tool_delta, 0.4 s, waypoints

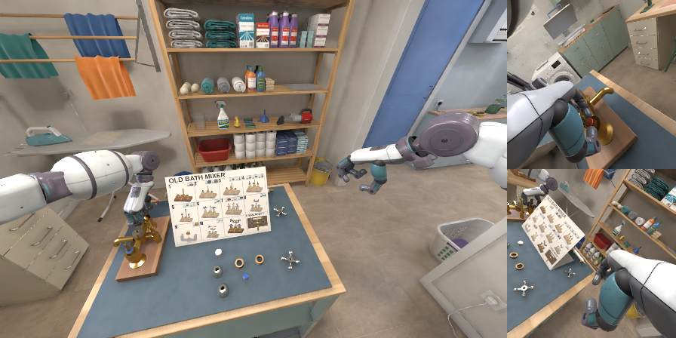R 334 376 422, -2 100 0, -60 -1 80, 18, tips 24 31 133, 26 85 135, 9 55 92. L -465 602 460, 1 100 0, 3 0 100, 9, tips 25 -36 133, 27 -76 135, 9 -54 82. Base. Camera 708, 0 59 81, 100 0 0

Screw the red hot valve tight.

R500500499500500500501t500500499i500500500m500500500 L498500499501501504491t501486494i502511494m500499498 B500500500
